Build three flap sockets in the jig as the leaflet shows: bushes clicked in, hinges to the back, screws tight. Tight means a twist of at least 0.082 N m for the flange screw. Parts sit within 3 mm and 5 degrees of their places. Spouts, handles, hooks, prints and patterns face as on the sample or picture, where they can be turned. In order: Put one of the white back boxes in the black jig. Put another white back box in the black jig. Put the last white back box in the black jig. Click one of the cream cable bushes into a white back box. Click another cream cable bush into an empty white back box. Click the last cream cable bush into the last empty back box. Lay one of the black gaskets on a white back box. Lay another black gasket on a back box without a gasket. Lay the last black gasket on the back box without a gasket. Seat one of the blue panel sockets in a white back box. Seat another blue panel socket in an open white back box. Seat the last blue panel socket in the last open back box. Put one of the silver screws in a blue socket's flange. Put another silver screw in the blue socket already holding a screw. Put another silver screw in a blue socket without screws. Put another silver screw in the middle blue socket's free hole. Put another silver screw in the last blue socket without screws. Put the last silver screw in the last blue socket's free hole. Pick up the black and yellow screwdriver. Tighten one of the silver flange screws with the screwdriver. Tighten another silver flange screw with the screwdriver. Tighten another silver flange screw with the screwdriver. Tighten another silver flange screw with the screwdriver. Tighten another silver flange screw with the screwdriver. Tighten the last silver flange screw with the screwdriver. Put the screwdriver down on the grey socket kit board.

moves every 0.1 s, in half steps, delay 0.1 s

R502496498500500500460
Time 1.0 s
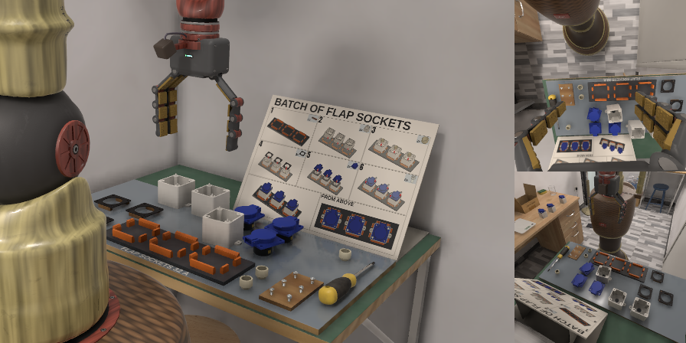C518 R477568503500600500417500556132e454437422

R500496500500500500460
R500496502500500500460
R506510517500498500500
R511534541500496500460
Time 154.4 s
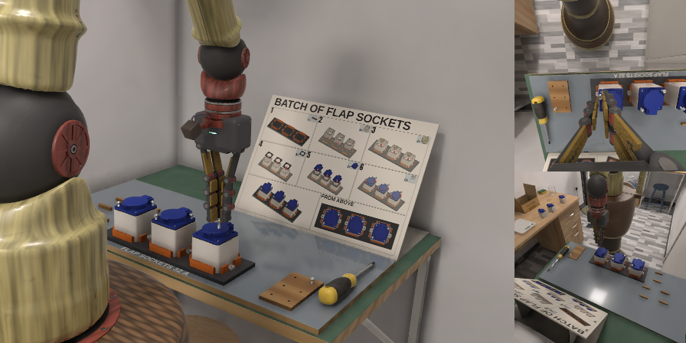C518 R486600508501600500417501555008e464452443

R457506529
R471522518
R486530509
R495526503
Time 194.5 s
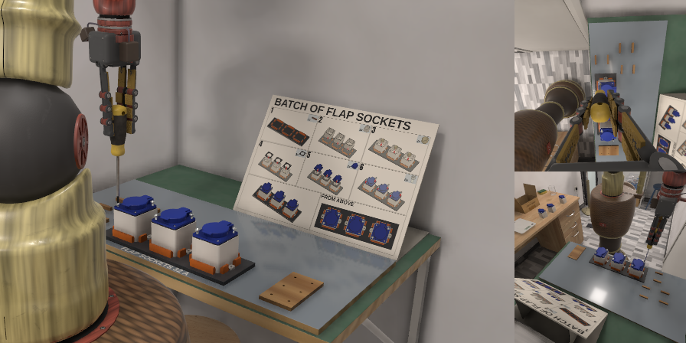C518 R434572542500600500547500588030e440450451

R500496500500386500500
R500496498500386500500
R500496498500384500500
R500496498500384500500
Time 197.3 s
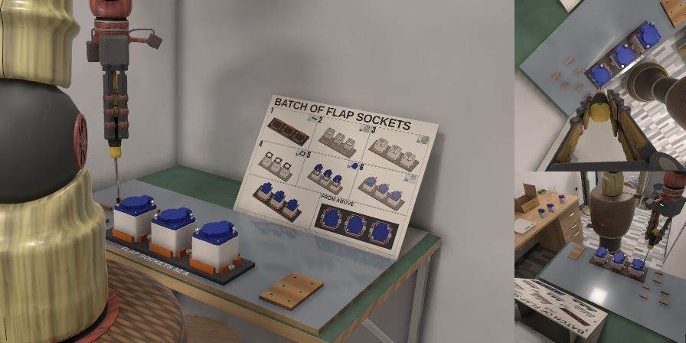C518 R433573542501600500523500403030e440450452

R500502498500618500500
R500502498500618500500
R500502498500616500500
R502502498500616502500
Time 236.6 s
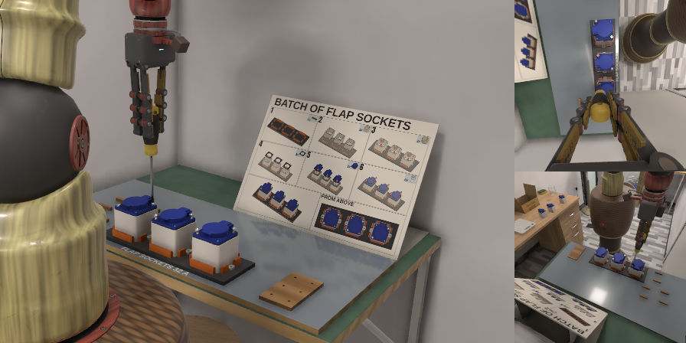C518 R450572546500600500451500413030e447452453

R501496494500386500500
R503496493500386500500
R501496496500384500500
R503496495500384500500
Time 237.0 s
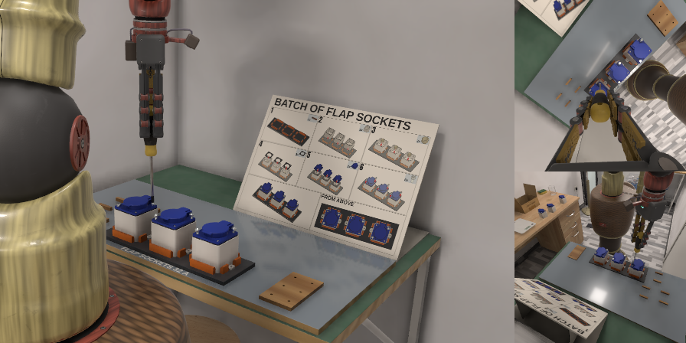C518 R450572545500600500529500404030e447452453

R501500496500408500500
R501504496500452502500
R499506496500510502500
R499504496500566500500
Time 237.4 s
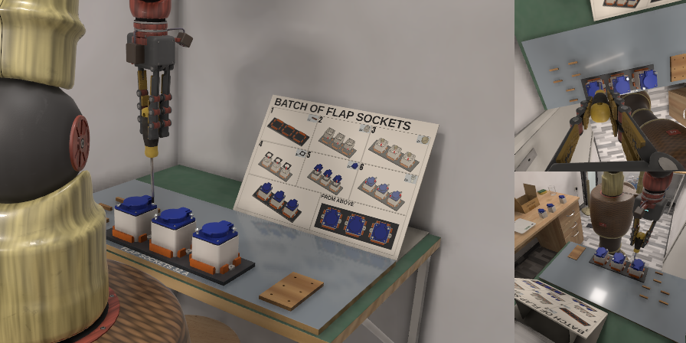C518 R450573545500600500572500431030e447452453

R497504496500602500500
R500502498500614500500
R500502498500616502500
R502502498500618502500
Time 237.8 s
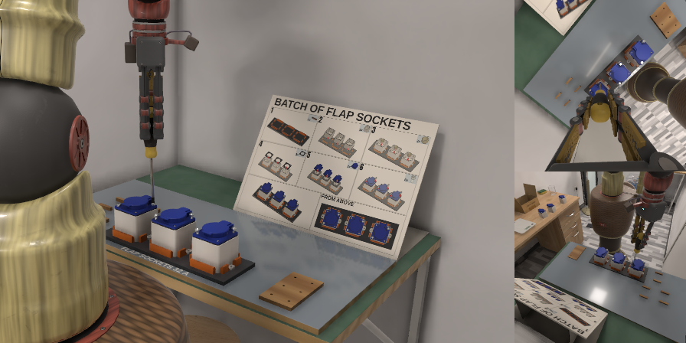C518 R450573545501600500513500401030e447452454

R500502498500618502500
R500502498500618500500
R500502498500616500500
R502502498500616502500
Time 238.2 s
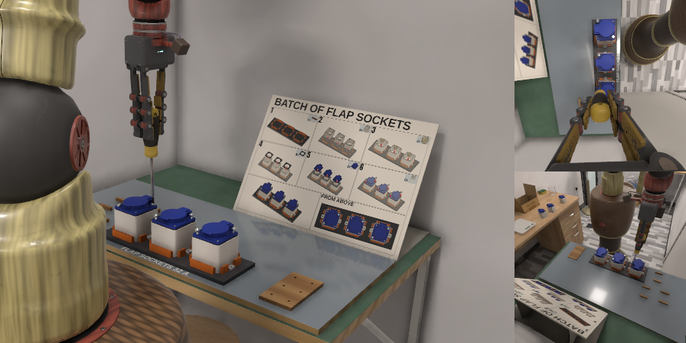C518 R450573546501600500437501423030e447452454

R502502498500616502500
R502502498500618502500
R502502498500618502500
R501502496500618502500
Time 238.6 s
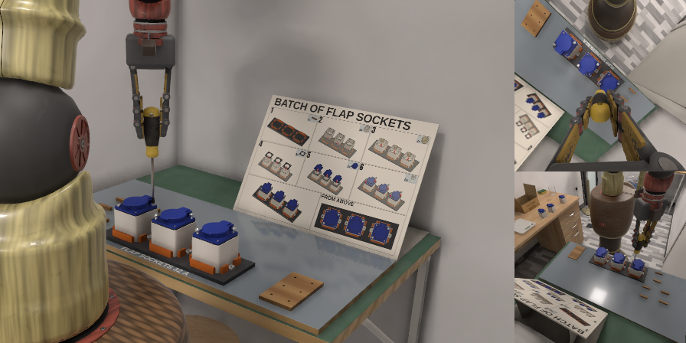C518 R450573546501600500400501492030e447453454

R501502496500616502500
R501502496500616502500
R501502496500616502500
R501502496500618502500
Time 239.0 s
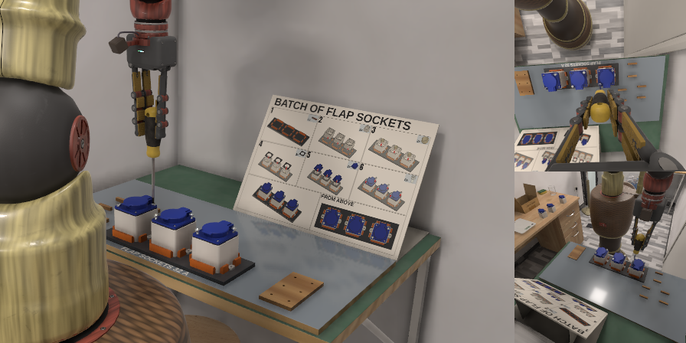C518 R450573546501600500425501567030e447453454

R501502496500618502500
R501502496500618502500
R501502494502616502500
R501502494502616502500
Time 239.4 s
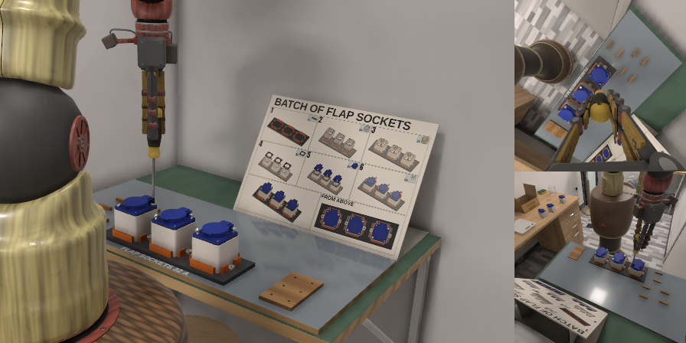C518 R451573546500600500497500600030e447453454

R501502494500618502500
R499502496500618500500
R499502496500592500500
R499502496500550500500
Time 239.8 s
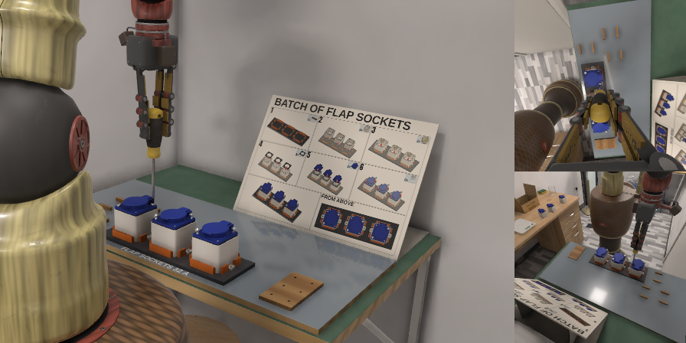C518 R451573546501600500569500572030e447453454

hold
hold
hold
R501496496
R501490496502494502500
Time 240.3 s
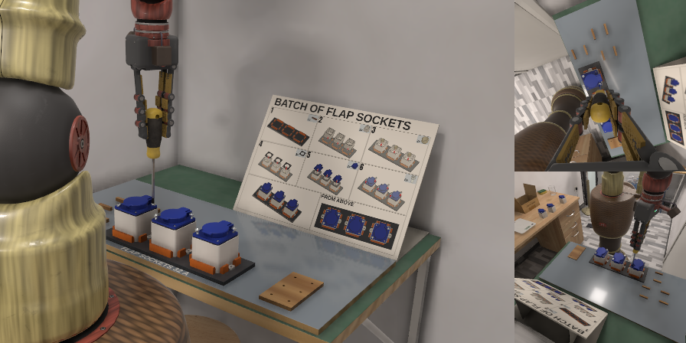C518 R451573546500600500578500563030e447453454

R501488496500456500500
R500488498500414500500
R500494498500390500500
R500496500500386500500
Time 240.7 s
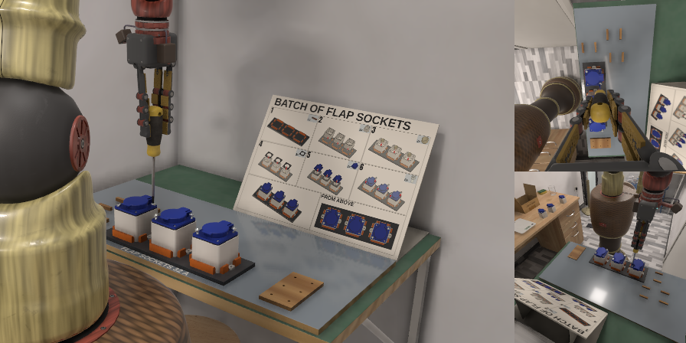C518 R451572546500600500548500588030e447452453

R500496498500384500500
R500496498500384500500
R500496498500384500500
R500496498500386500500
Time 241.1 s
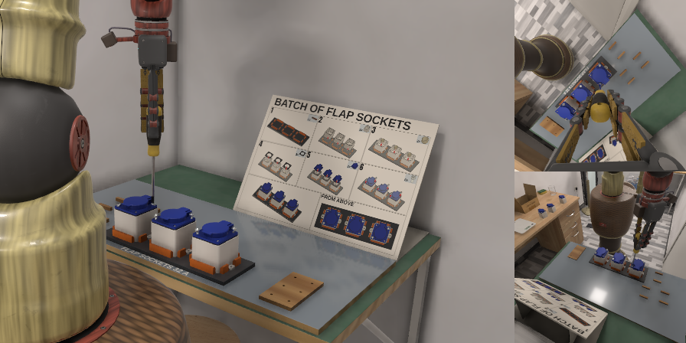C518 R451572546500600500470500595030e447452454

R500496498500386500500
R499496496500386500500
R499496496500384500500
R497494496500384500500
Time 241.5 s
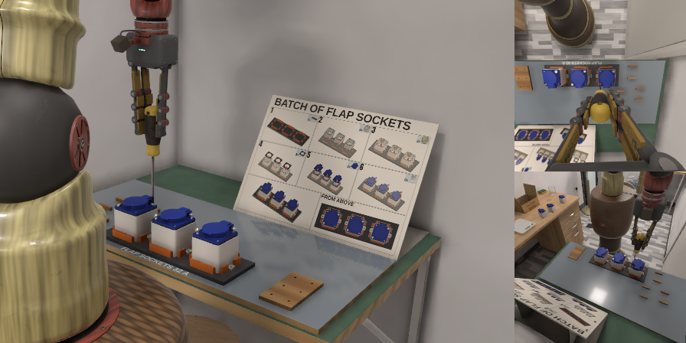C518 R450572546500600500410500544030e447452454

R497496496500384500500
R499496496500386500500
R501496496500386500500
R501496496500386500500
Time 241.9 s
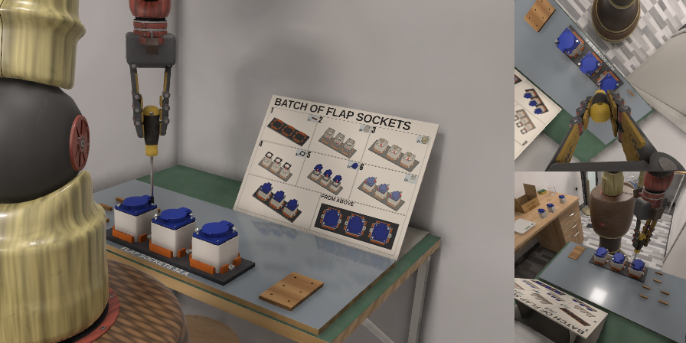C518 R450572546500600500406500466030e447452454

R499496496500384500500
R499496494500384500500
R501496494500384500500
R501496494500386500500
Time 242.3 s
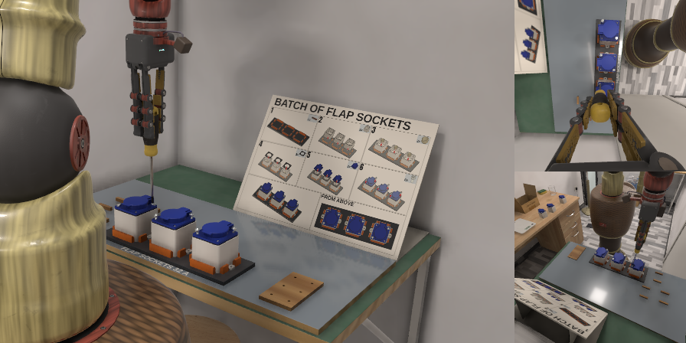C518 R450572546500600500460500408030e447452454

R501496496500386500500
R501496496500384500500
R501496496500384500500
R503496495500392500500
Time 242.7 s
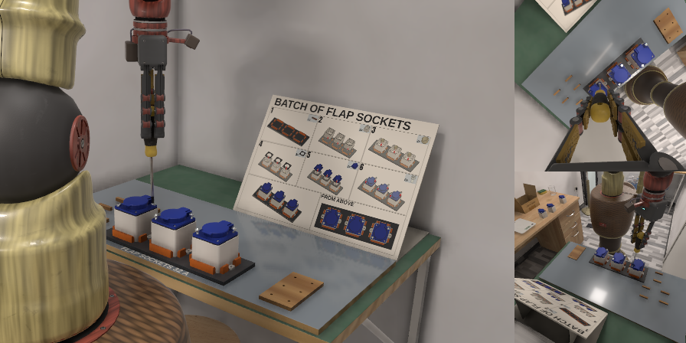C518 R450572545500600500539500408030e447452453

R501502496500430500500
R501506496500478500500
R499506496500538500500
R499504496500584500500
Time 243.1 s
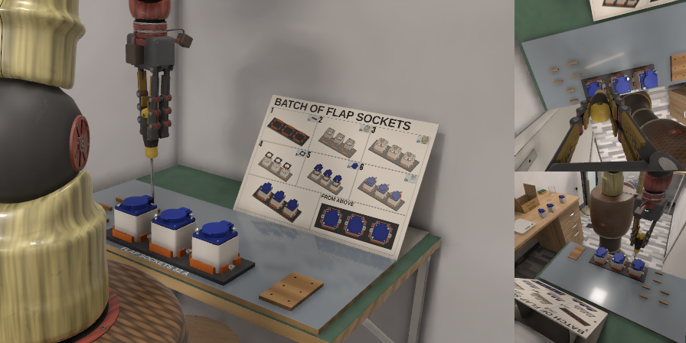C518 R450573545500600500570500429030e447452453

R500502498500608500500
R500502498500614502500
R500502498500614502500
R500502498500614500500
